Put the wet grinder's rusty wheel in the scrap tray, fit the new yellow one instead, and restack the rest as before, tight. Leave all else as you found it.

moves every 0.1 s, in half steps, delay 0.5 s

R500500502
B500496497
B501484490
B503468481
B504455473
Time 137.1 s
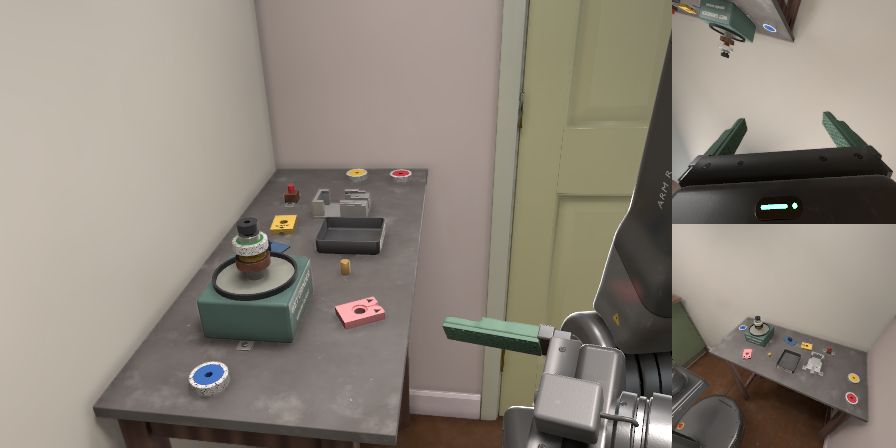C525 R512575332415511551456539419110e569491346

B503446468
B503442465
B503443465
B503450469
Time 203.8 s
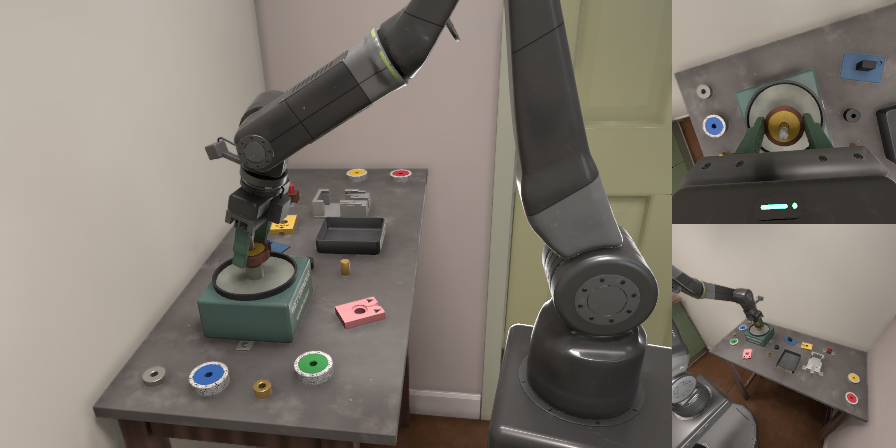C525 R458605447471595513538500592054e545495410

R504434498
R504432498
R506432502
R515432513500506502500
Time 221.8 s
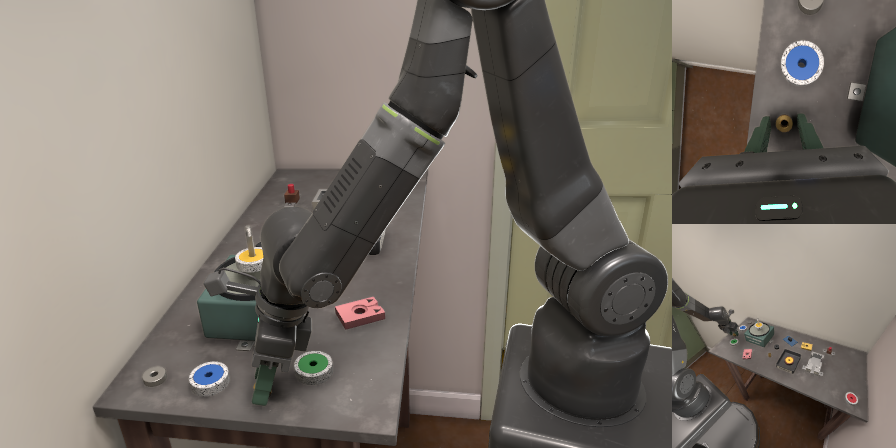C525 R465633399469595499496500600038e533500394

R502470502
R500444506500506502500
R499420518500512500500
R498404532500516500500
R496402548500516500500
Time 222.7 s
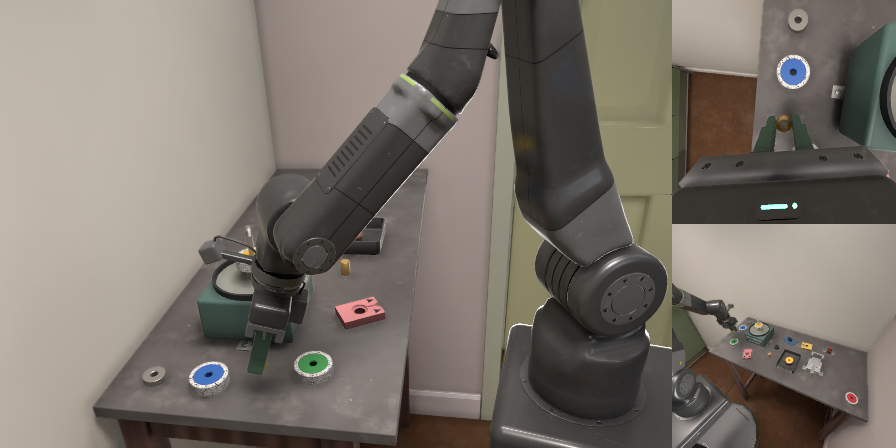C525 R465620402469595501502500600023e542496396

R490434589502518500500
R489440595500518500500
R489454595500516500500
R489472591502516500500
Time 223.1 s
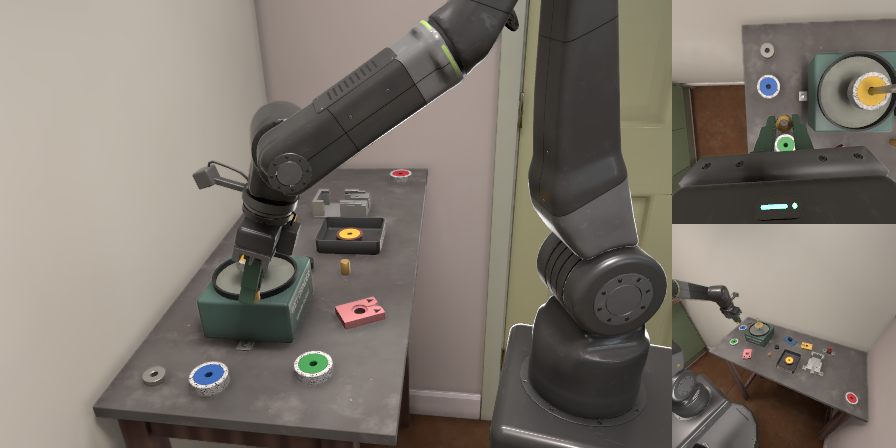C525 R463601415469595504515501599023e555492401

R492496571502512500500
R496516542
R499520518
R500510504
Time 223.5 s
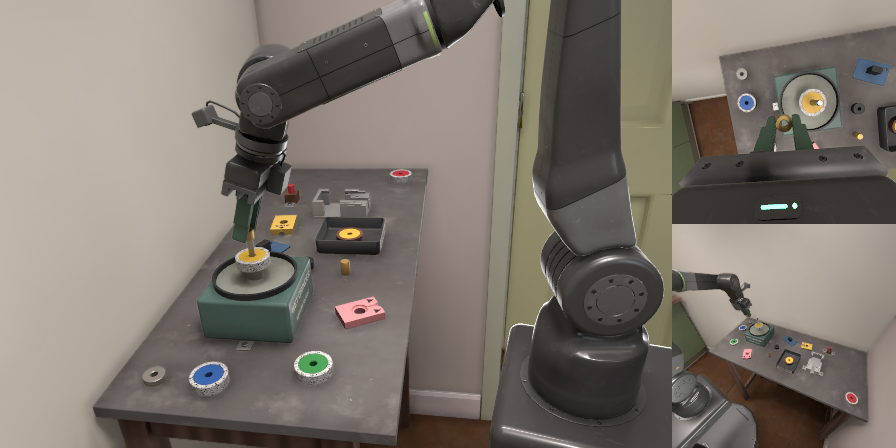C525 R461589431470595508526500597023e558492405

hold
hold
hold
hold
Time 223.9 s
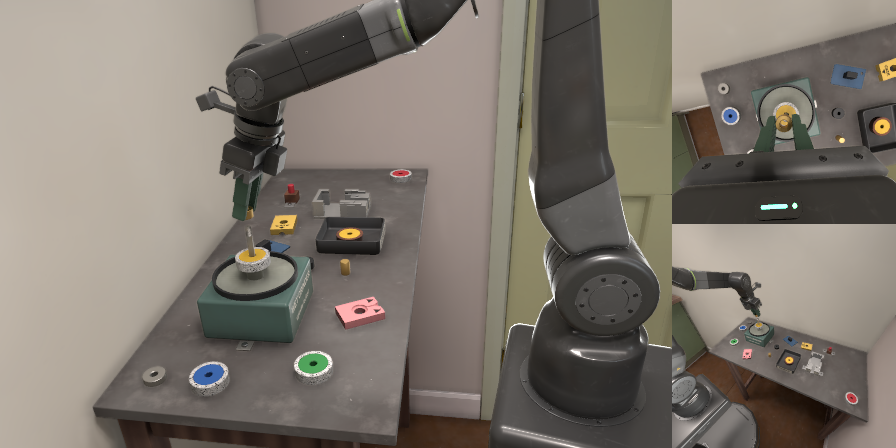C525 R459588447471595511534500594023e554493408

R502508500
R502516500
R502518500500502502500
R502518500
R502524500500500500500
R502536500
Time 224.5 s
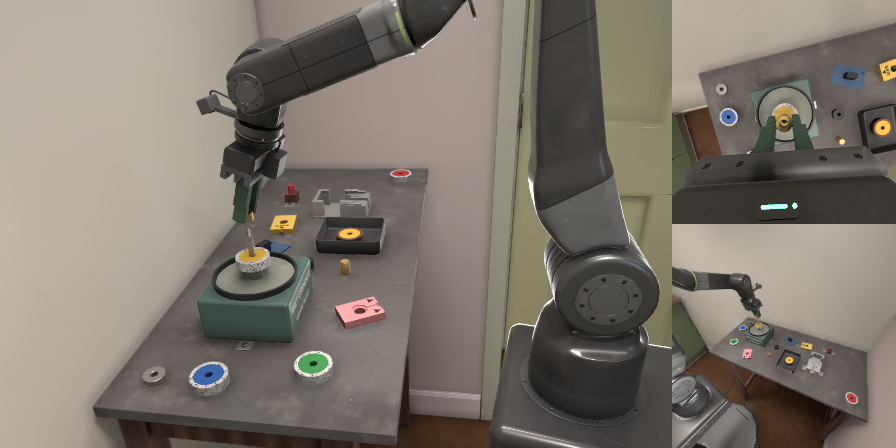C525 R459589447471595511534500594023e553493409

R502542500
R502544500
R502536500
R502524500500500500514
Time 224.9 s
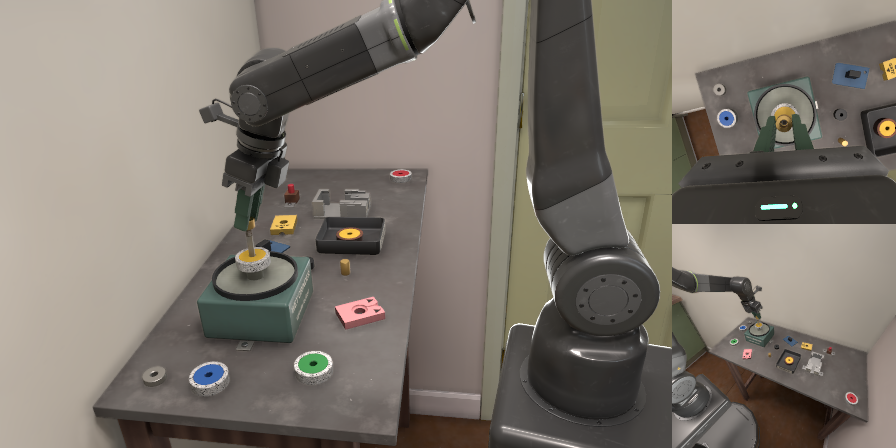C525 R459592447470595511534500594023e552493409

R502512500
hold
hold
hold
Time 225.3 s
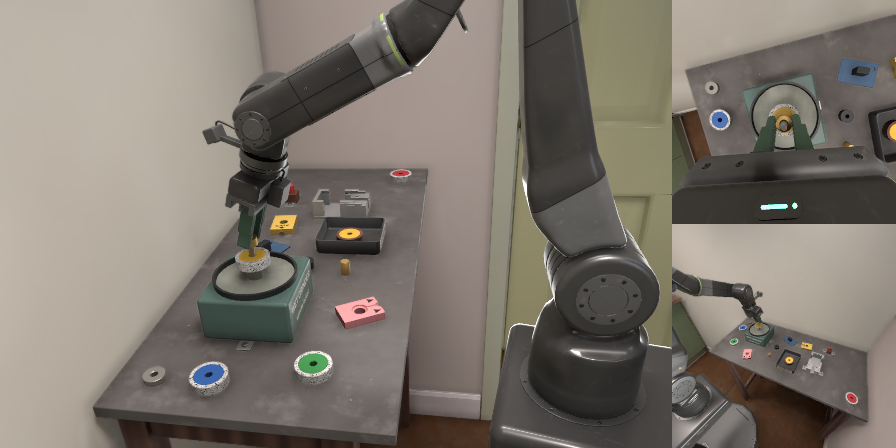C525 R459601447471595511534500594023e547494410

hold
hold
hold
R502480498
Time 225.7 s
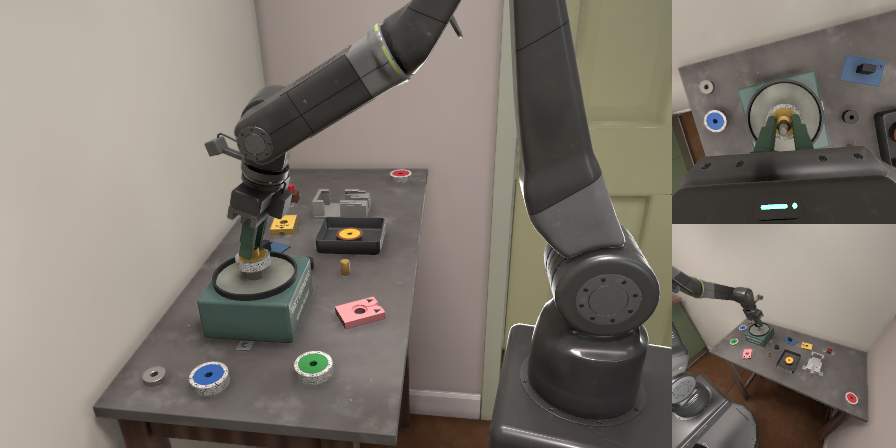C525 R459605447471595511534500594023e545495410

R504460496500498500500
R509438488500494500500
R517428475500490500500
R532444452500488500500
R543474432500488500538
R550510419500488500500
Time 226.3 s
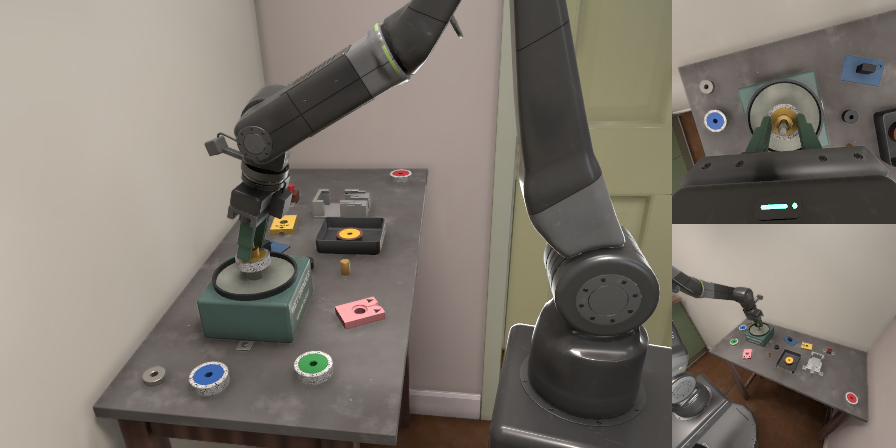C525 R459603447471595511534500594037e546495410

R552534417498486498500
R550554421498486498500
R546564428500486498500
R543574432500486498500
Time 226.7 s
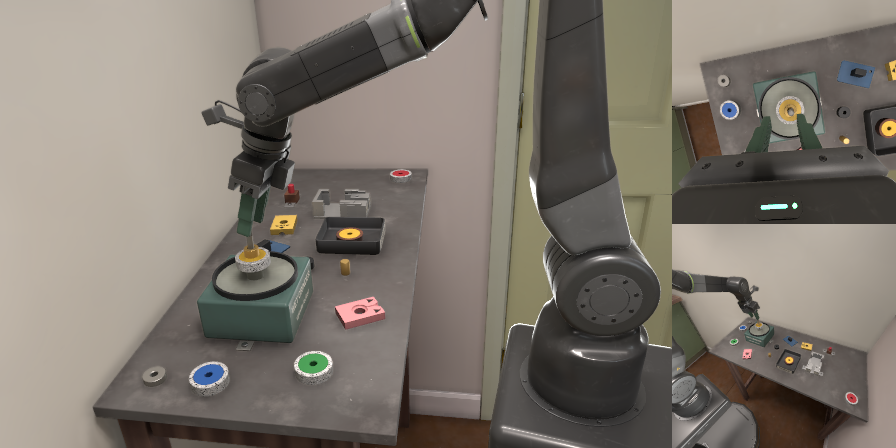C525 R461592443470595509529500596037e556492407

R537580438498486500500
R532588450498488500500
R524586463498488498500
R515570477
